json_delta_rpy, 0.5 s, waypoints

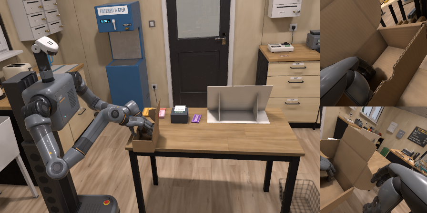R 532 -61 994, 11 21 -97, 93 32 18, 55, tips 17 11 124, 27 82 125, 6 83 125, -16 83 121. L 513 161 819, 0 0 -100, -92 39 0, 69, tips 17 -4 124, 28 -90 125, 6 -90 125, -16 -90 121. Base. Camera 808 -1218 1725, -12 89 -44, 99 9 -8

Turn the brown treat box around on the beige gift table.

{"right": {"position": {"x": 35.5, "y": 4.6, "z": -44.7}, "rotation": {"roll": 2.4, "pitch": 0.8, "yaw": -11.6}, "thumb": {"thumb_x": 0.1, "thumb_y": -0.3, "thumb_z": 0.0}, "index": {"index_x": 0.2, "index_y": -0.5, "index_z": 0.0}, "middle": {"middle_x": 0.0, "middle_y": -0.3, "middle_z": 0.0}, "ring": {"ring_x": -0.4, "ring_y": -0.2, "ring_z": 0.0}}, "left": {"position": {"x": -0.2, "y": 0.4, "z": -12.3}, "rotation": {"roll": 0.3, "pitch": 2.2, "yaw": -0.1}, "grip": 0.83, "thumb": {"thumb_x": 0.1, "thumb_y": 2.2, "thumb_z": -0.6}, "index": {"index_x": 0.2, "index_y": -0.2, "index_z": 0.0}, "middle": {"middle_x": 0.0, "middle_y": -15.0, "middle_z": 1.3}, "ring": {"ring_x": -0.3, "ring_y": -0.2, "ring_z": 0.0}}}
